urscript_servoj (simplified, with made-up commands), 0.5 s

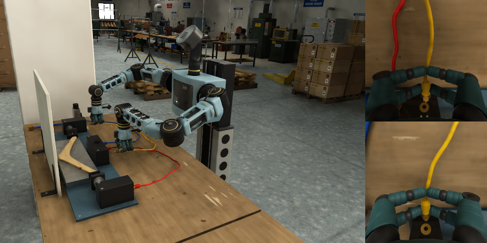R joints 106 78 -124 91 93 -71 -79, 447 -468 812, 2 1 -100, -1 100 1, 0, tips 19 -6 108, 19 7 107, -19 11 108, -19 -13 108. L joints 66 14 -77 92 66 -98 -16, 435 -9 821, 1 1 -100, 0 100 1, 0, tips 19 6 107, 19 -7 107, -19 -12 107, -19 12 107. Torso joints 630. Base. Camera 868 1249 1466, -49 -80 -34, -86 51 4
right: servoj([1.8573, 1.3622, -2.1595, 1.5966, 1.6235, -1.2432, -1.3745])
right: rq_move(255)
right: set_thumb([0.019, -0.006, 0.108])
right: set_index([0.019, 0.007, 0.107])
right: set_middle([-0.019, 0.011, 0.108])
right: set_ring([-0.019, -0.013, 0.108])
left: servoj([1.1521, 0.2440, -1.3366, 1.6135, 1.1505, -1.7041, -0.2802])
left: rq_move(255)
left: set_thumb([0.019, 0.006, 0.107])
left: set_index([0.019, -0.007, 0.107])
left: set_middle([-0.019, -0.012, 0.107])
left: set_ring([-0.019, 0.012, 0.107])
set_torso([0.630])
set_base([0.000, 0.000, 0.0000])

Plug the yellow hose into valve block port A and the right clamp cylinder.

right: servoj([1.8452, 1.3408, -2.1600, 1.5757, 1.6291, -1.2291, -1.3752])
right: rq_move(254)
right: set_thumb([0.019, 0.009, 0.091])
right: set_index([0.019, -0.015, 0.082])
right: set_middle([-0.019, -0.011, 0.083])
right: set_ring([-0.019, 0.011, 0.082])
left: servoj([1.1481, 0.2176, -1.3455, 1.5468, 1.1313, -1.6692, -0.3209])
left: set_thumb([0.019, -0.010, 0.091])
left: set_index([0.019, 0.015, 0.082])
left: set_middle([-0.019, 0.011, 0.082])
left: set_ring([-0.019, -0.011, 0.082])
set_base([0.000, 0.000, 0.0002])
